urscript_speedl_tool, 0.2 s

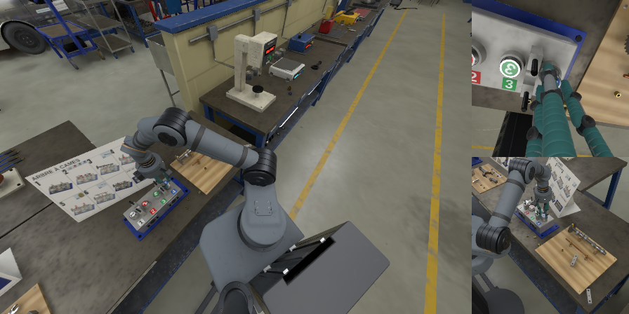R -367 741 364, 0 100 0, -37 0 93, 29. Base. Camera 853, 0 81 58, 100 0 0

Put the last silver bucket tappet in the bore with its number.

speedl(in_tool([-0.003, -0.002, 0.047, 0.03, -0.01, 0.00]), a=5)
rq_move(215)
set_base([0.000, 0.000, 0.00])
